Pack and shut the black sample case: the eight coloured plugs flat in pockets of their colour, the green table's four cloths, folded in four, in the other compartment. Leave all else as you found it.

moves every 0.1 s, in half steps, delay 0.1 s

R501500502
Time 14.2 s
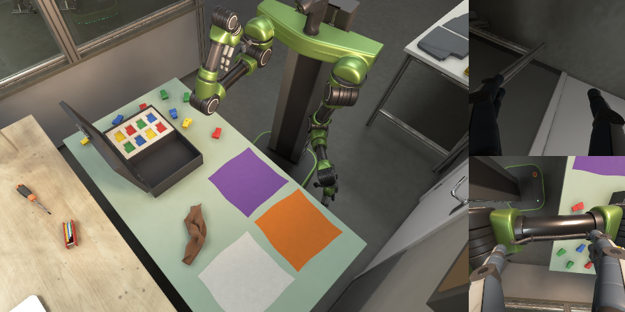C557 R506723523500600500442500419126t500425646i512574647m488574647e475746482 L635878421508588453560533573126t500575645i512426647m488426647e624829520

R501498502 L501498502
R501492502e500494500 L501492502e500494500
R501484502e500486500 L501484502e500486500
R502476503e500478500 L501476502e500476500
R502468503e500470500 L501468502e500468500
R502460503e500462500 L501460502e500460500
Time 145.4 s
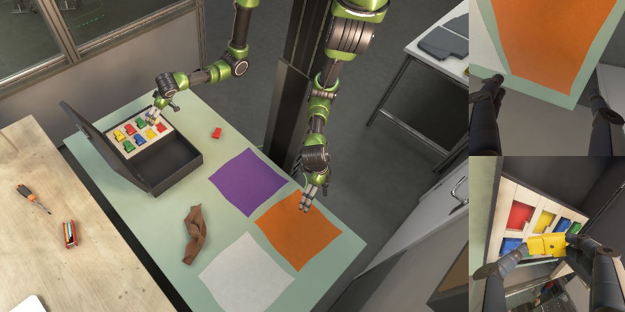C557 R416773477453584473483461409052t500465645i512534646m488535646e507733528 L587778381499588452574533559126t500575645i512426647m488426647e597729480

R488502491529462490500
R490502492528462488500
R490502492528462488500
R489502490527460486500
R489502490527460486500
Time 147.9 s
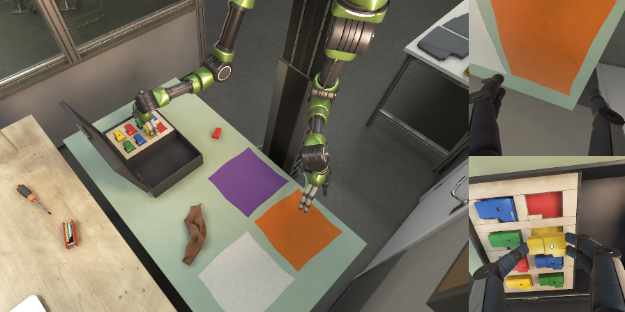C557 R410783471500600500568500427052t500465645i512534646m488535646e489727513 L587778381499588452574533559126t500575645i512426647m488426647e597729481

R503520501
R503516501
hold
hold
R501500502
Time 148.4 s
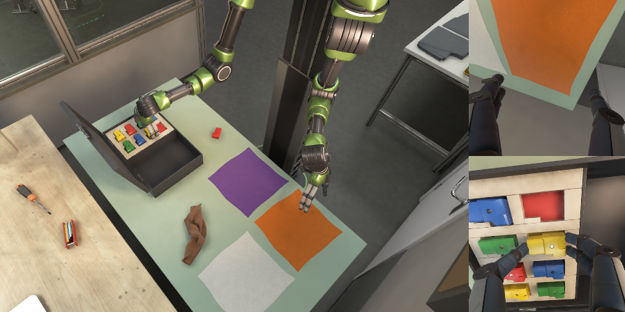C557 R410788471500600500568500427052t500465645i512534646m488535646e489727513 L587778381499588452574533559126t500575645i512426647m488426647e597729481

hold
hold
Rt500505499i500495499m500495499
Rt500501500i500499500m500499500
Rt500499500i500502500m500502500
Rt500498500i500503500m500503500
Rt500496500i500504500m500504500
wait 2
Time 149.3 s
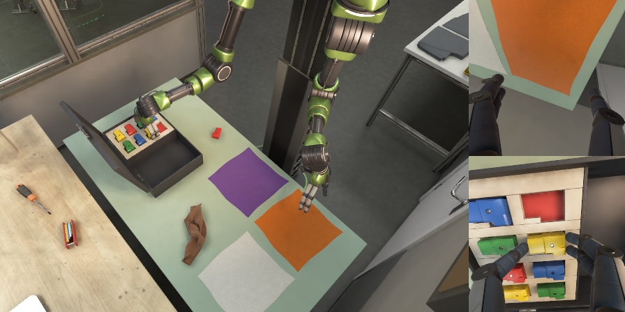C557 R410788471500600500568500427058t500462645i512537646m488538646e489727513 L587778381499588452574533559126t500575645i512426647m488426647e597729481

hold
R501496502
R501490502
R501482502
R503472501
R503466501
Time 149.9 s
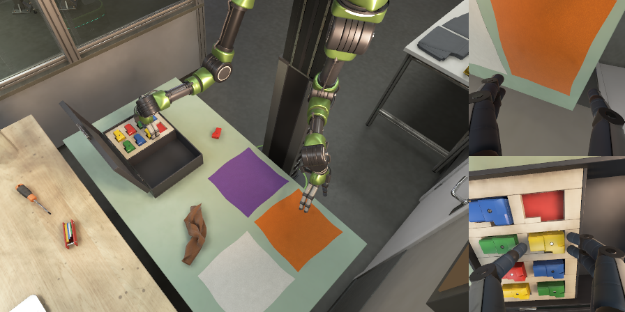C557 R410786471500600500568500427062t500460645i512539646m488539646e489727513 L587778381499588452574533559126t500575645i512426647m488426647e597729481

R503464501
R501468502
hold
hold
hold
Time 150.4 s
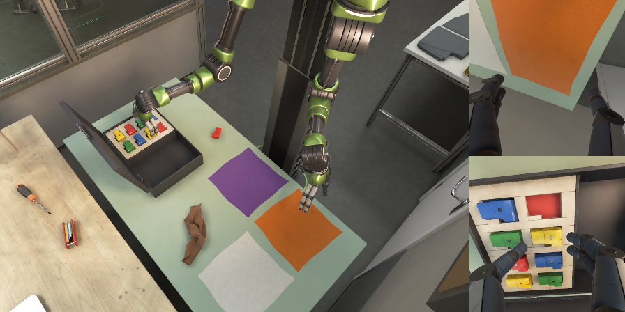C557 R410781471500600500568500427062t500460645i512539646m488539646e489727513 L587778381499588452574533559126t500575645i512426647m488426647e597729481

hold
R519494505498496501500t500504500i500496500m500496500
R542488507498494501500t500505500i500495500m500495500
R573484512498486501500m500495500
R596482516500482500500t500503500
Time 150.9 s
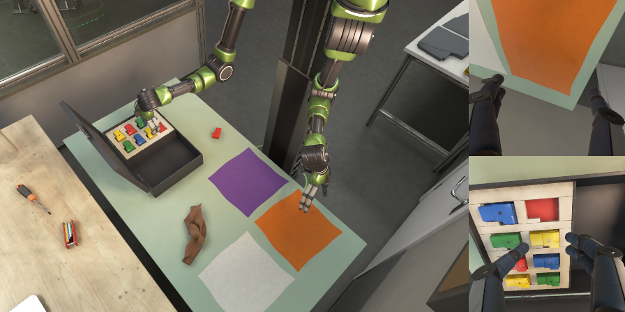C557 R413780472500600500570500428055t500464645i512536646m488536647e491728514 L587778381499588452574533559126t500575645i512426647m488426647e597729481

R612484519500476500500t500501500
R617488520500472500500
R619494519500470500500
R619500519501470497500
R621502518501472497500
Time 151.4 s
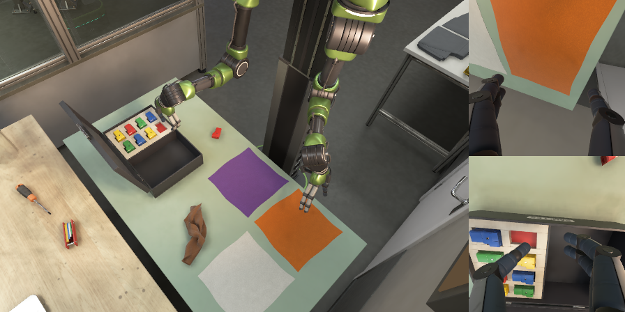C557 R436777475499600500581501442052t500465645i512534646m488534647e507733526 L587778381499588452574533559126t500575645i512426647m488426647e597729481

R621504518499474498500
R621506518500474500500
R619508519500474500500
R617510520499474498500
R617514523499474498500
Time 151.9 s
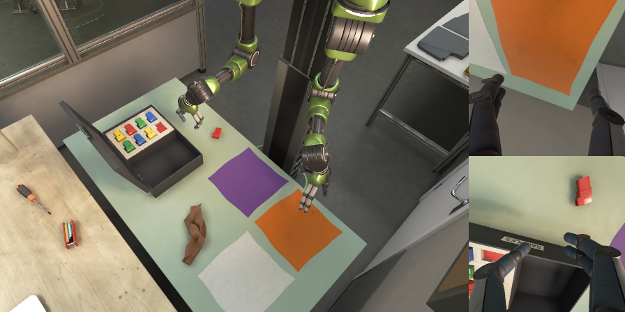C557 R460778478499600500591501458052t500465645i512534646m488534647e520733542 L587778381499588452574533559126t500575645i512426647m488426647e597729480

R613522525499474498500
R608534528499476498500
R594554527499482498500
R578574525
R554578519
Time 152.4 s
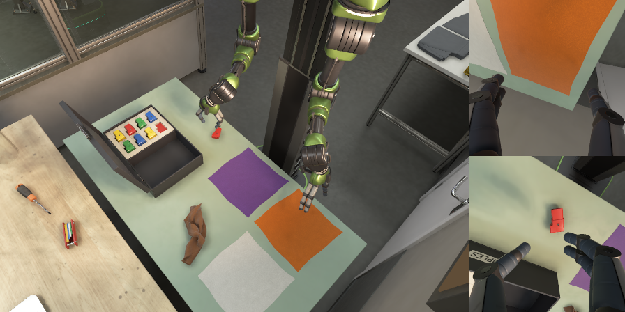C557 R482785483499600499596500473052t500465645i512534646m488534647e523730560 L587778381498588452574533559126t500575645i512426647m488426647e597729480

R532568511
R515544505
hold
hold
hold
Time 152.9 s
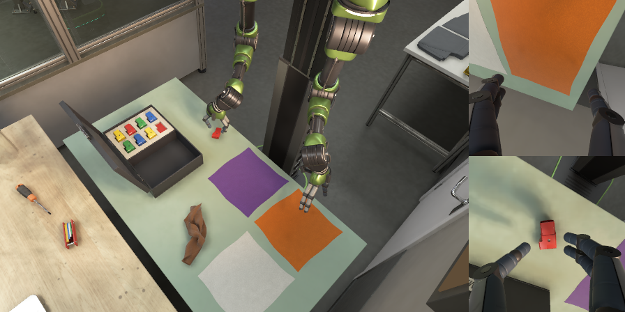C557 R487796485500600499596500474052t500465645i512534646m488534647e521728564 L587778381498588452574533559126t500575645i512426647m488426647e597729480

hold
R503508501
R503518501
R505532501503500501500
R505542501
R504542500
R503534501
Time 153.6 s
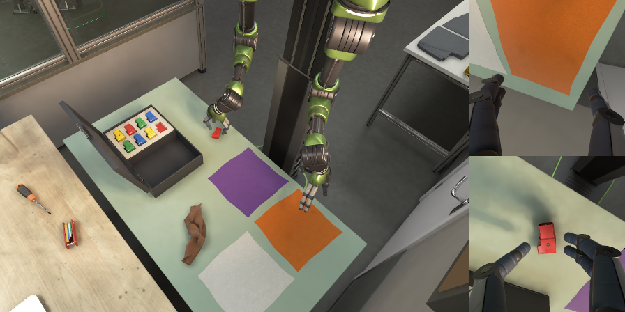C557 R488800485500600500596500474052t500465645i512534646m488534647e521729563 L587778381498588452574533559126t500575645i512426647m488426647e597729480

R501522502
hold
hold
R501500502
Rt500504500i500496500m500496500
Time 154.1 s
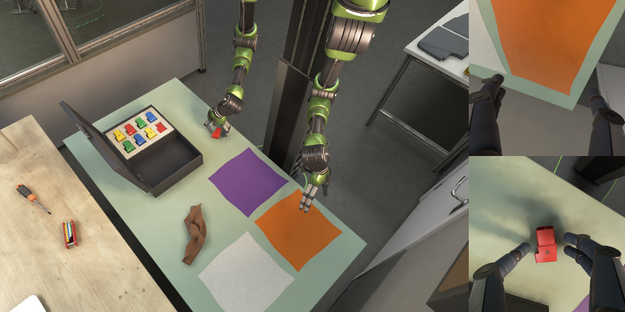C557 R488805485500600501596500474052t500465645i512534646m488534647e521729562 L587778381498588452574533559126t500575645i512426647m488426647e597729480

Rt500505500i500495500m500495500
Ri500495500m500495500
Rt500504500i500495500m500495500
Rt500504500i500495500m500495500
Rt500504500i500495500m500495500
Rt500504500i500495500m500495500
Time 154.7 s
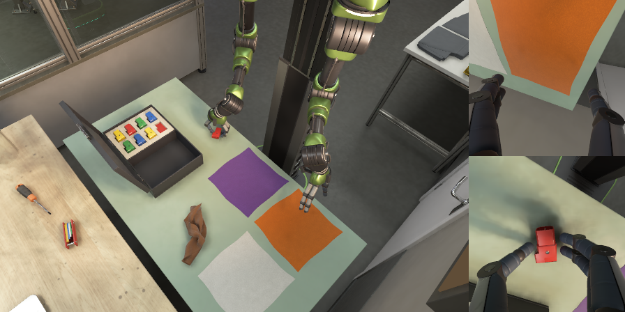C557 R488805485500600501596500474039t500471645i512528647m488527647e521729562 L587778381498588452574533559126t500575645i512426647m488426647e597729480

Rt500504500i500495500m500495500
Rt500504500i500495500m500495500
Rt500504500i500495500m500495500
Rt500499500i500495500m500500499
Rt500503499i500498499m500497499
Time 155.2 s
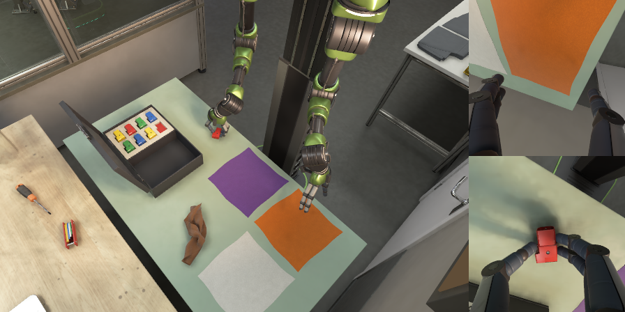C557 R488805485500600501596500474029t500476645i512521647m488522647e521729562 L587778381498588452574533559126t500575645i512426647m488426647e597729480

Rt500507498i500496498m500494498
Rt500512497i500494498m500492498
Rt500511497m500492498
Ri500493498m500491498
hold
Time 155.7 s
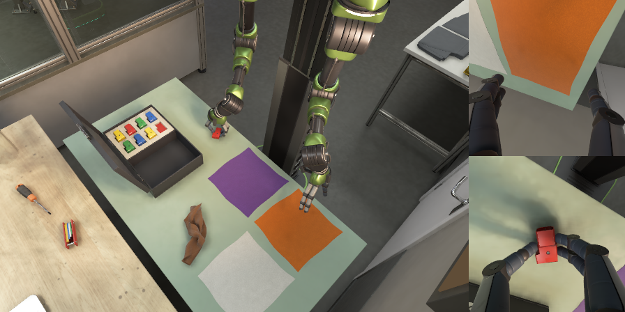C557 R488805485500600501596500474027t500477645i512520646m488522646e521729562 L587778381498588452574533559126t500575645i512426647m488426647e597729480

hold
R501482502
R500464500
R497444499497508499500
R493436497496520500500
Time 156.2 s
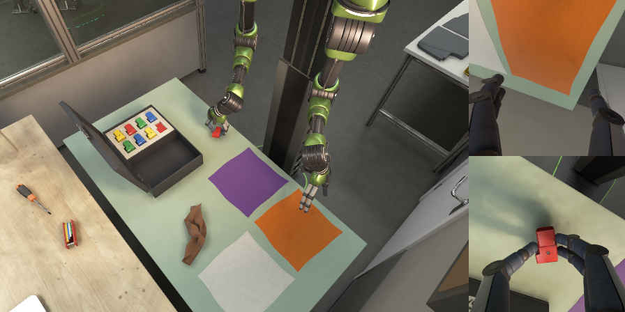C557 R488802485500600500596500474026t500477645i512520646m488522647e521729563 L587778381498588452574533559126t500575645i512426647m488426647e597729480

R484438496494534501500
R474446492491542505500
R466456490488546507500
R462464488484546508500
R461468489480546510500
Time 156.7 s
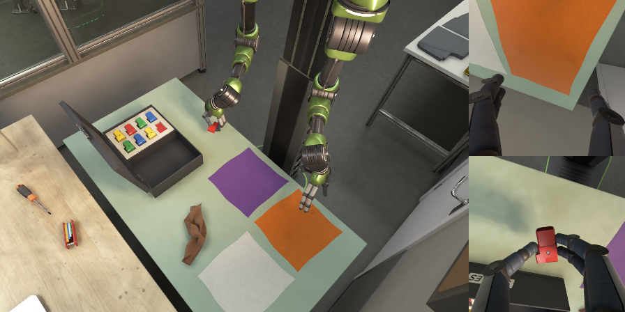C557 R484790484497600495587500451026t500477645i512520646m488522647e522729561 L587778381498588452574533559126t500575645i512426647m488426647e597729480

R461472489478544511500
R462476491478544511500
R462478491477544509500
R465482493476544507500
R469484495476544507500
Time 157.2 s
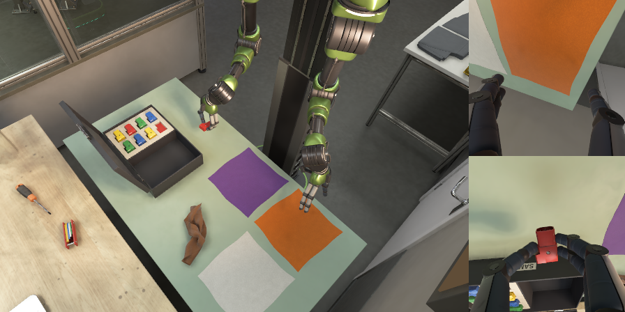C557 R475785481487597482568496427026t500477645i512520646m488522647e524730559 L587778381498588452574533559126t500575645i512426647m488426647e597729480

R472484496476544507500
R473484498475544506500
R476486498474542504500
R476488498473542505500
R476488498473542505500
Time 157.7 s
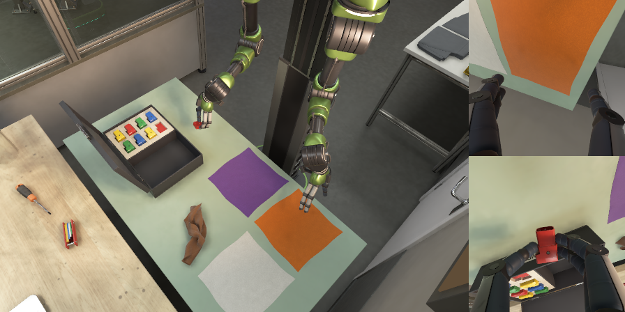C557 R469782480475592470540482410026t500477645i512520646m488522647e527730558 L587778381498588452574533559126t500575645i512426647m488426647e597729480

R474488499472542503500
R474486499471542501500
R474488499471542501500
R474488499471542499500
R475488501470540497500
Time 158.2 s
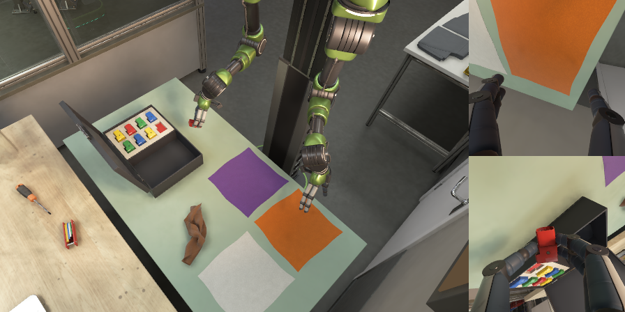C557 R463780479464585462516465408026t500477645i512520646m488522647e529729559 L587778381498588452574533559126t500575645i512426647m488426647e597729480

R475488501472540496500
R475488501471540494500
R474488499472542492500
R474488499473542490500
R474490499474542488500
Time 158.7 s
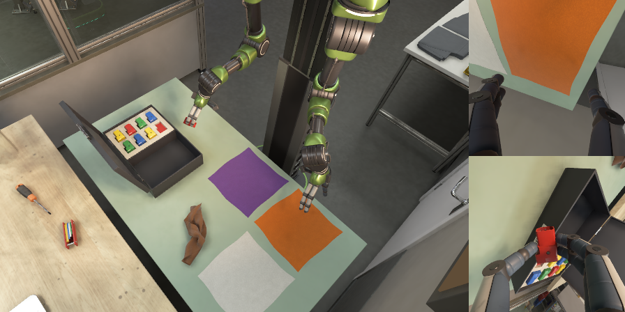C557 R457777479455578457485446417026t500477645i512520646m488522647e532729557 L587778381498588452574533559126t500575645i512426647m488426647e597729480

R474490499475540485500
R474490499475540482500
R472488500477540481500
R474490499479542480500
R474490499479542480500
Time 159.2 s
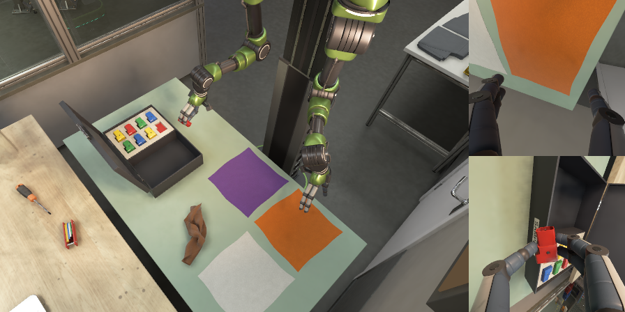C557 R452775479452576457460437433026t500477645i512520646m488522647e533730552 L587778381498588452574533559126t500575645i512426647m488426647e597729480

R475492501479542480500
R475492501477540481500
R478492502477540481500
R478492502477540481500
R478494502477540481500
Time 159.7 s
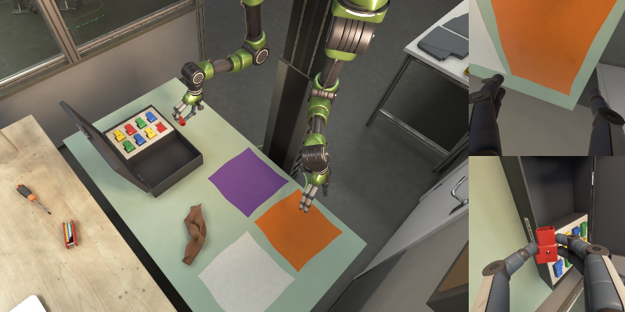C557 R447774479450577460435436459026t500477645i512520646m488522647e531731547 L587778381498588452574533559126t500575645i512426647m488426647e597729480

R478494502478538483500
R485496502483528487500
hold
hold
hold
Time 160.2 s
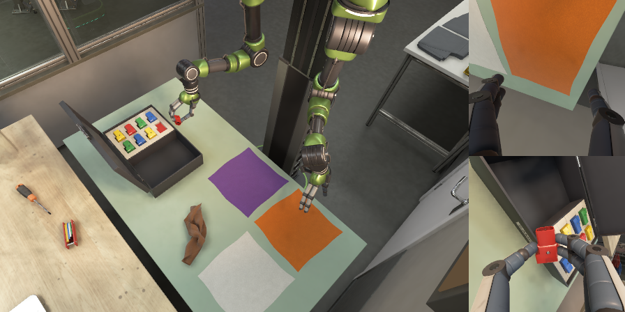C557 R444773479449577461423439482026t500477645i512520646m488522647e530732544 L587778381499588452574533559126t500575645i512426647m488426647e597729480

hold
R496498500494512494500
R488496500487526487500
R482496501483536480500
R479496501483540475500
R481496500484540474500
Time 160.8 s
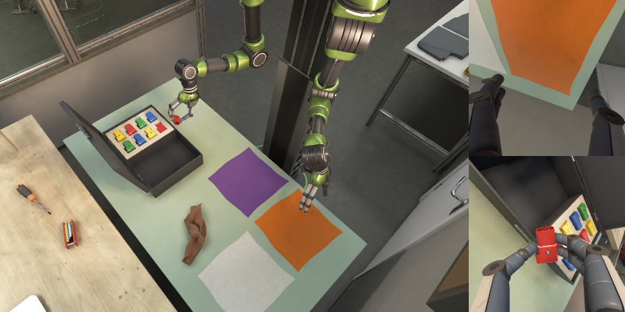C557 R442773479449578462418443493026t500477645i512520646m488522647e529732543 L587778381498588452574533559126t500575645i512426647m488426647e597729480

R482496501486540473500
R485498502490540471500
R484496500491540470500
R484498500493540469500
R484498500496540470500
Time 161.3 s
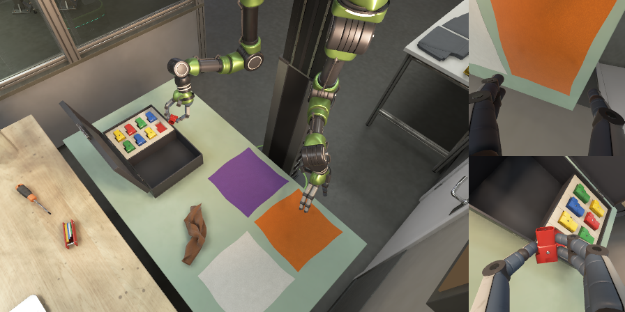C557 R439772479455584469411461522026t500477645i512520646m488522647e524733539 L587778381498588452574533559126t500575645i512426647m488426647e597729480

R485498502497538469500
R485498502497540469500
R485498502499540471500
R484498500501540471500
R484498500501540471500
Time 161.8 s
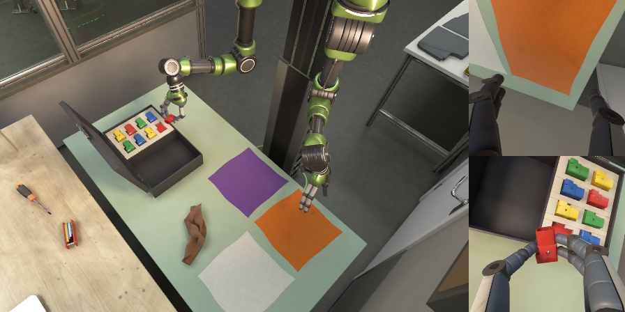C557 R435772480467592478415481548026t500477645i512520646m488522647e516733535 L587778381499588452574533559126t500575645i512426647m488426647e597729480

R485498502504542472500
R485498502504542472500m500490497
R485500502505544474500
R484498500506544475500
R485500502507544477500
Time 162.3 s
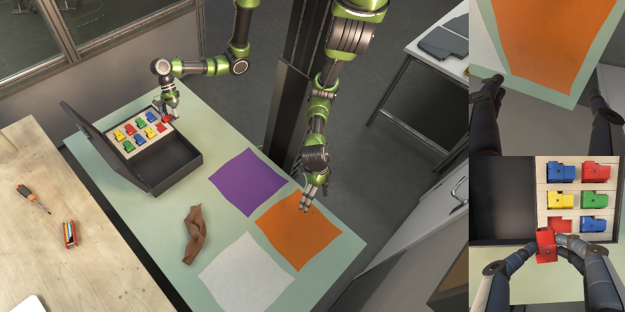C557 R432773480481597488430495571026t500477645i512520646m488521647e509733532 L587778381499588452574533559126t500575645i512426647m488426647e597729480

R485498502506544480500
R487500501505546481500
R485500502506546482500
R485502502505548485500
R485502502504548488500
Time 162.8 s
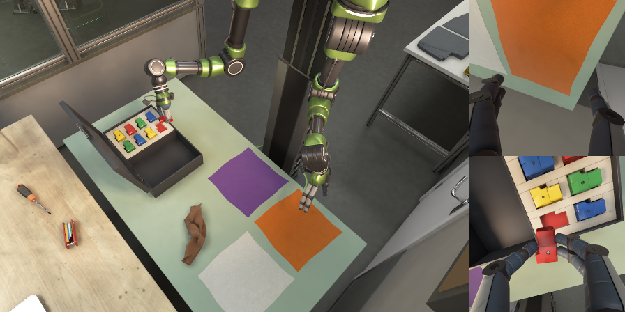C557 R429773480495600497458501591026t500477645i512520646m488521647e503732529 L587778381499588452574533559126t500575645i512426647m488426647e597729481

R485502502504550491500
R486502504503550493500
R486502504502550496500
R488502503502550499500
R488502503500550500500
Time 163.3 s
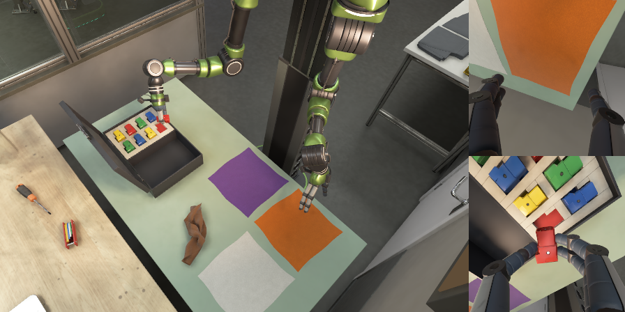C557 R426774481500600500489500599026t500477645i512520646m488521647e503732529 L587778381499588452574533559126t500575645i512426647m488426647e597729481

R490502503499550503500
R490502503499550503500
R490504503501550502500
R489504502500550500500
R490504503500550500500
